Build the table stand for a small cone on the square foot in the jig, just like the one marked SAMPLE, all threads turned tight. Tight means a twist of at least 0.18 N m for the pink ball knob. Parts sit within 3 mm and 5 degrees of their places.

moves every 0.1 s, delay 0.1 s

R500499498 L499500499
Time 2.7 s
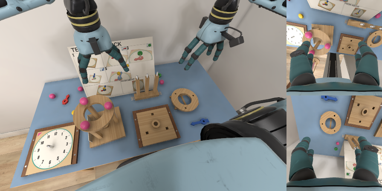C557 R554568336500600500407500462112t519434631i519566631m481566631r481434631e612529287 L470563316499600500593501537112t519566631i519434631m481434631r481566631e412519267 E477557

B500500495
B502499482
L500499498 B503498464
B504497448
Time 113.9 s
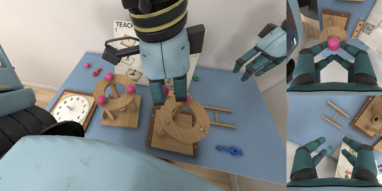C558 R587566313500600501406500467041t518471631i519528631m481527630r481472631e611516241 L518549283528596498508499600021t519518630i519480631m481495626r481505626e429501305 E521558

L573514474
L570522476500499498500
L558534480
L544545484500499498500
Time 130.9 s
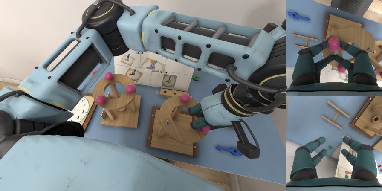C558 R587566313500600501406500467041t518471631i519528631m481527630r481472631e611516240 L544578276500600508400500499024t519519630i519479631m481494626r481506626e482533316 E521558

L499498499500499500500t500509500i500493500m500486503r500514503
L498498499500493500500t500507500i500493500m500485504r500516504
L495497498500473500500t500504500i500498500m500486504r500514504
L492498497500451500500m500491502r500510502
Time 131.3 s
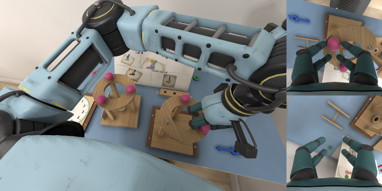C558 R587566313500600501406500467041t518471631i519528631m481527630r481472631e611516241 L544577276500600508400500500039t519527631i519472631m481481629r481519629e482533316 E521558

L490499495500432500500m500494501
L489499494500423500500
L490499492500419500500m500498501e496486498
L492499490500418500500r500501501e496486498
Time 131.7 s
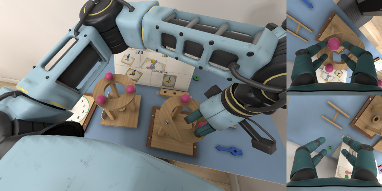C558 R587566313500600501406500467041t518471631i519528631m481527630r481472631e611516241 L541577275495600506422500437039t519528631i519473631m481474630r481526630e482530315 E521558

L494499489500418500500e496485497
L497500488500418500500e496486497
L500499488499418500500e496485496
L502499489499418500500
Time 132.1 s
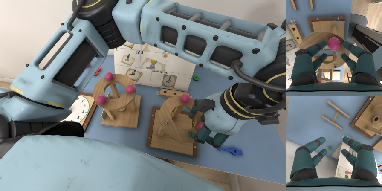C558 R587566313500600501406500467041t518471631i519528631m481527630r481472631e611516241 L540577272492600501487500401038t519528631i519473631m481473631r481527631e481526314 E521558

L504499489499418500500
L506499491499418500500
L508499492500418500500
L509499495500418500500
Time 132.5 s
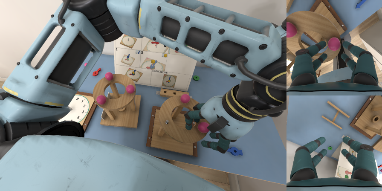C558 R587566313500600501406500467041t518471631i519528631m481527630r481472631e611516241 L541577269494600495567500426038t519528631i519473631m481473631r481527631e480521313 E521558

L510499497500417500500
L510499499499417500500e494475488
L510499502499418500500
L509499504499418500500
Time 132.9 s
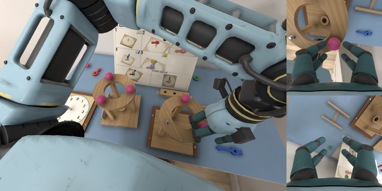C558 R587566313500600501406500467041t518471631i519528631m481527630r481472631e611516241 L545577267501600492599500515038t519528631i519473631m481473631r481527631e478513309 E521558

L508499507499418500500
L506499508500418500500
L504499510500418500500
L502500510500418500500
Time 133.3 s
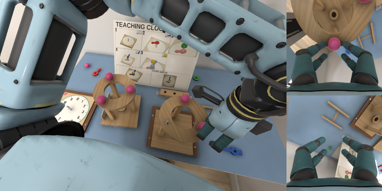C558 R587566313500600501406500467041t518471631i519528631m481527630r481472631e611516241 L547577269506600495561500579038t519528631i519473631m481473631r481527631e476507305 E521558

L500500511500418499500
L497500511500418499500
L495500510500418500500
L493500509500422500500e499477464
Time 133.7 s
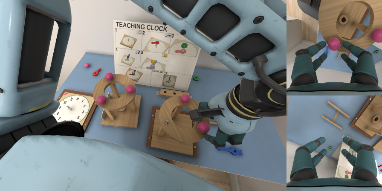C558 R587566313500600501406500467041t518471631i519528631m481527630r481472631e611516241 L548577273508600502480500598038t519528631i519473631m481473631r481527631e475498296 E521558

L494500506500442500500e501483471
hold
L497500502500485500500
hold
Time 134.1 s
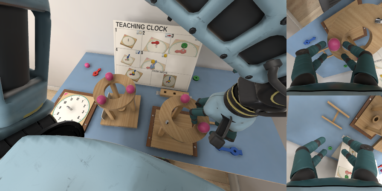C558 R587566313500600501406500467041t518471631i519528631m481527630r481472631e611516241 L546578275505600507422500563038t519528631i519473631m481473631r481527631e475492287 E521558

hold
L499499499
L499499499t500495501i500506500m500506500r500493500
Lt500489501i500512500m500512500r500487500
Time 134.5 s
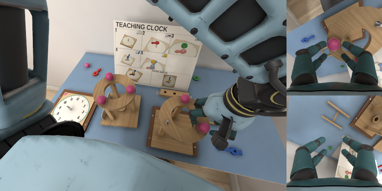C558 R587566313500600501406500467041t518471631i519528631m481527630r481472631e611516241 L546578276505600507419500559037t519527631i519474631m481474631r481526631e475492286 E521558

L499500500500501499500t500489500i500512500m500512500r500487500
L499501500t500492500i500510500m500505500r500494500
Lt500500499i500500499m500506500r500495500
L499501499500502500500t500489496i500516494m500513495r500486494
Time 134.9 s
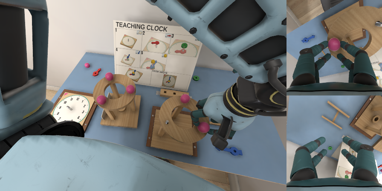C558 R587566313500600501406500467041t518471631i519528631m481527630r481472631e611516241 L546578276505600506420500560024t519520632i519479632m481484631r481515631e475492287 E521558

L500501499500507500500t500480491i500530485m500526486r500473485
L502500497501527500500t500473487i500540477m500533478r500467477
L504500494501549500500m500526482r500475482
L504500491501568500500i500540477
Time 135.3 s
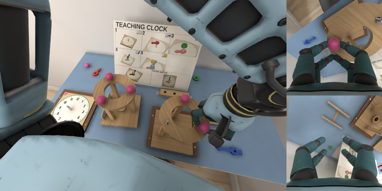C558 R587566313500600501406500467041t518471631i519528631m481527630r481472631e611516241 L547578275506600506428500570021t519518630i519480631m481494627r481504627e475493288 E521558

L503500490500577500500i500540476
L501500489500580500500
L499500488500581499500
L497500488501581499500
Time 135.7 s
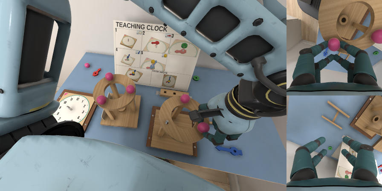C558 R587566313500600501406500467041t518471631i519528631m481527630r481472631e611516241 L548578272508600499510500599021t519518630i519481631m481494627r481504627e476501299 E521558

L495500489501581499500
L492500490501582499500
L491500492500582500500
L489500494500582500500
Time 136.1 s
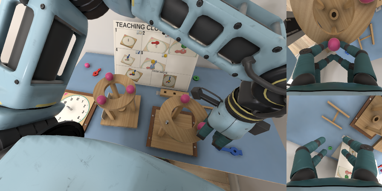C558 R587566313500600501406500467041t518471631i519528631m481527630r481472631e611516241 L546578268505600494582500557021t519518630i519481631m481494627r481504627e477510307 E521558

L488500496500582500500
L487500499500582499500
L487500501500582499500
L488500503500581499500e504520508
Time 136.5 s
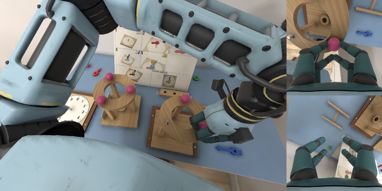C558 R587566313500600501406500467041t518471631i519528631m481527630r481472631e611516241 L543578268499600492599500484021t519518630i519481631m481494627r481504627e479517311 E521558

L489500505501581499500
L491500507501582500500
L492500509501582500500
L495500510501582500500
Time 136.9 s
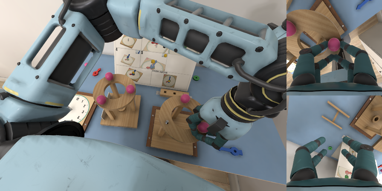C558 R587566313500600501406500467041t518471631i519528631m481527630r481472631e611516241 L540578270493600497543500410021t519518630i519481631m481494627r481504627e480524314 E521558

L497500511500582500500
L500500511500582500500
L502500511500582500500
L504500509501582500500e502511503
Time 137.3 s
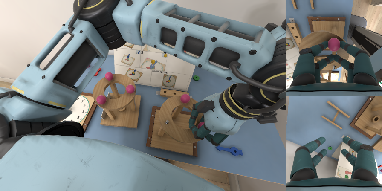C558 R587566313500600501406500467041t518471631i519528631m481527630r481472631e611516240 L540578273493600502469500405021t519518630i519481631m481494627r481504627e481528315 E521558

L506500508501582500500e502509502
L508500506501582500500
L509500504501578500500t500480492i500532484m500520488r500481488
L507500502501558500500t500493498i500512496m500507497r500493497
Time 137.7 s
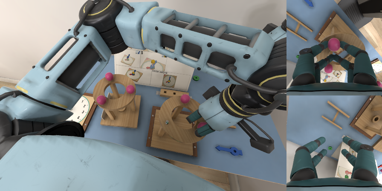C558 R587566313500600501406500467041t518471631i519528631m481527630r481472631e611516241 L542578276497600508408500462021t519518630i519481631m481494627r481504627e482531315 E521558

Lt500501500i500499500m500499500r500501500
L500499500500514500500t500503500i500497500m500497500r500503500
Lt500505500i500495500m500495500r500505500
L498498500500499500500t500510500i500492500m500485502r500516502
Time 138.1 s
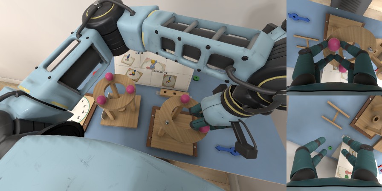C558 R587566313500600501406500467041t518471631i519528631m481527630r481472631e611516241 L544578276500600508400500500027t519521631i519478631m481492628r481507627e482533316 E521558

L498498499500493500500t500508500m500484503r500517503
L495498498500473500500t500503500i500497500m500486503r500515503
L492498497500451500500r500509502
L490499495500432500500i500501500m500495501r500505501
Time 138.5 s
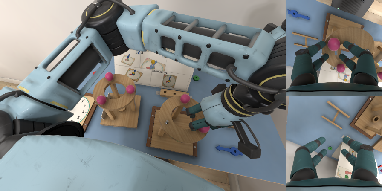C558 R587566313500600501406500467041t518471631i519528631m481527630r481472631e611516241 L543578276499600508401500487041t519528631i519471631m481477631r481523630e482533316 E521558

L490499494500423500500
L491499492499419500500r500502500
L492499490499418500500
L494499489499418500500e496486497
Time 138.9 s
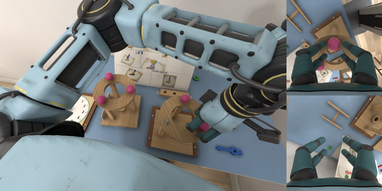C558 R587566313500600501406500467041t518471631i519528631m481527630r481472631e611516241 L540578274493600504449500414039t519527631i519472631m481473631r481527631e481529315 E521558

L497499488500418500500
L500499488500418500500
L502499488500418500500
L504500489499418500500
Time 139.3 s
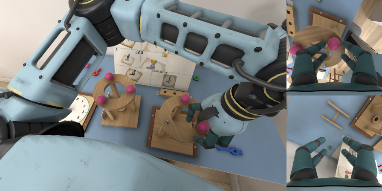C558 R587566313500600501406500467041t518471631i519528631m481527630r481472631e611516241 L540577271492600499522500402039t519527631i519472631m481473631r481527631e481525314 E521558

L506500491499418500500
L508499493499418500500
L509499495499418500500e495478491
L510499497499417500500
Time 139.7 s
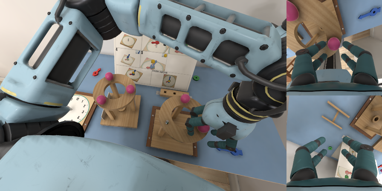C558 R587566313500600501406500467041t518471631i519528631m481527630r481472631e611516241 L542577268496600493589500454039t519527631i519472631m481473631r481527631e479520312 E521558

L510499500499417500500
L510499502499418500500
L509499505499418500500
L508499507500418500500
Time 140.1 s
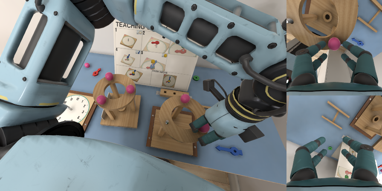C558 R587566313500600501406500467041t518471631i519528631m481527630r481472631e611516241 L546577268504600493588500548039t519527631i519472631m481473631r481527631e477511308 E521558

L506499508500418500500
L504499510500418500500e495470475
L502499510500418500500
L499499511500418499500
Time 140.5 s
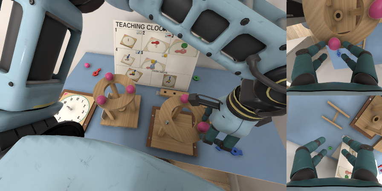C558 R587566313500600501406500467041t518471631i519528631m481527630r481472631e611516241 L548577271507600498530500595039t519527631i519472631m481473631r481527631e476505303 E521558

L497499511500418499500
L494500510500418499500
L493500509499422500500
L494501506499442500500
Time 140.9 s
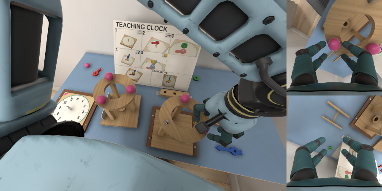C558 R587566313500600501406500467041t518471631i519528631m481527630r481472631e611516241 L547578274507600505447500585039t519527631i519472631m481473631r481527631e475496293 E521558

L496500504500465500500
hold
hold
hold
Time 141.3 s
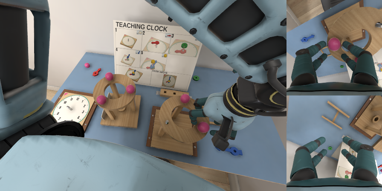C558 R587566313500600501406500467041t518471631i519528631m481527630r481472631e611516241 L546578276505600507418500557039t519527631i519472631m481473631r481527631e475492287 E521558

hold
L499500499500501500500t500495500i500507499m500506499r500495500
L499501500t500489500i500513499m500512499r500488500
Lt500489500i500513500m500512500
L498501500500501499500t500492500i500508500m500508500
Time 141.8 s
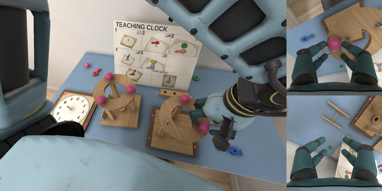C558 R587566313500600501406500467041t518471631i519528631m481527630r481472631e611516241 L546578276505600507418500557030t519523631i519477631m481477631r481523631e475492287 E521558

L498500499500502499500t500493497i500514495m500511496r500489496
L499501499500507500500t500484492i500528485m500522488r500478488
L502501497500527500500t500477487i500538476m500530480r500470480
L504500494500550500500i500536478m500523484r500477484
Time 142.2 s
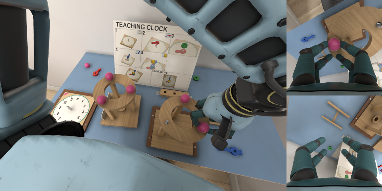C558 R587566313500600501406500467041t518471631i519528631m481527630r481472631e611516241 L546578276505600507419500559023t519519631i519481631m481492628r481509628e475492287 E521558

L504499492500568500500t500474488i500538477m500522486r500478486
L503499490501577499500i500538478
L502499489501581499500
L500499488501582499500
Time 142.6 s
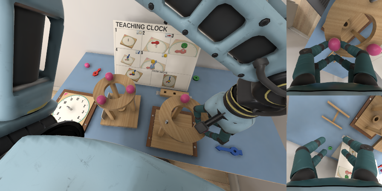C558 R587566313500600501406500467041t518471631i519528631m481527630r481472631e611516241 L548578274507600502465500594021t519519630i519481631m481495625r481505626e475497295 E521558

L497499488501582499500
L495500489501582500500
L492500490501582500500
L491500492501582500500
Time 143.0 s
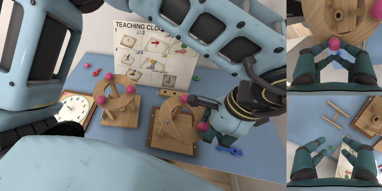C558 R587566313500600501406500467041t518471631i519528631m481527630r481472631e611516241 L548578270507600496549500587021t519519630i519481631m481495626r481505626e476506304 E521558

L489500494500582499500
L488500496500582499500
L487500498500583499500
L487500501501583500500e505521509
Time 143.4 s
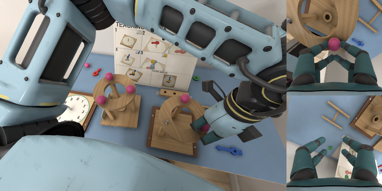C558 R587566313500600501406500467041t518471631i519528631m481527630r481472631e611516241 L545578268502600492598500519021t519519630i519481631m481495626r481505626e478515310 E521558

L488500503501583500500
L489500505501582500500
L491500507500582500500
L492500509500582500500
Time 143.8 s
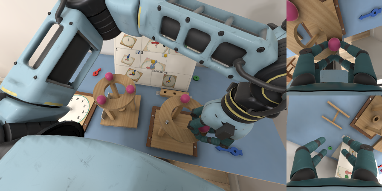C558 R587566313500600501406500467041t518471631i519528631m481527630r481472631e611516241 L541578269495600494577500436021t519519630i519481631m481495626r481505626e479521313 E521558

L494500510500583500500
L497500511500583499500
L500500511500583499500t499475489i501539477
L502500510501582500500e502511503
